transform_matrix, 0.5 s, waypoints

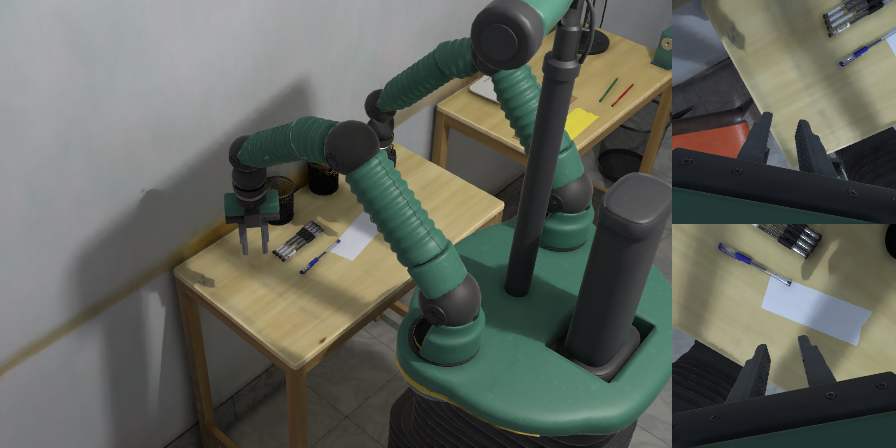R 494 -125 163, 3 3 -100, 69 -73 0, 36. L 556 198 194, 3 -3 -100, -67 -74 0, 30. Camera -468 1110 1460, 49 -57 -66, -75 -66 1
right matrix: 0.727 0.686 0.029 0.494 0.685 -0.728 0.033 -0.125 0.044 -0.005 -0.999 0.163; gripper: 0.036
left matrix: 0.743 -0.669 0.032 0.556 -0.668 -0.744 -0.034 0.198 0.046 0.004 -0.999 0.194; gripper: 0.030

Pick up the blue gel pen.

right matrix: 0.244 0.969 0.020 0.556 0.966 -0.245 0.082 -0.067 0.084 -0.001 -0.996 0.090
left matrix: 0.280 -0.960 0.024 0.561 -0.956 -0.281 -0.088 0.175 0.091 0.002 -0.996 0.146
